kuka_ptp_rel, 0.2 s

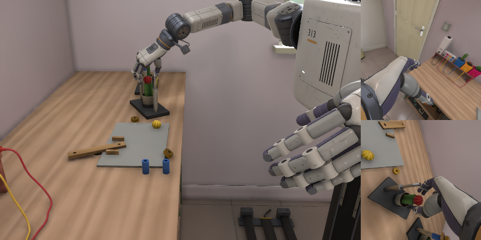R joints 62 97 -71 114 64 -47 7, 471 -524 127, 7 -36 -93, 97 25 -2, 42, tips 15 18 125, 24 76 126, 6 75 125, -10 41 65, -22 40 59. L joints 11 50 40 138 65 -98 81, 431 367 325, 53 -58 -62, -73 -68 1, 96, tips 15 12 123, 21 -106 124, 4 -106 125, -13 -107 122, -28 -104 102. Torso joints 669. Base. Camera 650 683 513, -22 -88 -42, -97 25 0

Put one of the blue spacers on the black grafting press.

R: PTP_REL {A1 5.19, A2 0.13, A3 -1.63, A4 0.32, A5 2.35, A6 -3.01, A7 -2.29}
R: GRIP(42.1)
L: PTP_REL {A1 -0.03, A2 -0.03, A3 0.08, A4 0.01, A5 0.03, A6 -0.03, A7 -0.04}
